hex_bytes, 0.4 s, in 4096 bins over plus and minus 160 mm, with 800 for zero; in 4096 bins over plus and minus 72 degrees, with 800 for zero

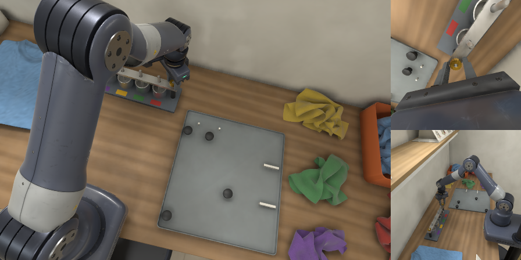R -2 700 463, 0 100 1, -57 -1 82, 34. Base. Camera 812, 10 92 38, 99 -11 0

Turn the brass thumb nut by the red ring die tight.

7FF7F87FC8048086CEDBD800800800
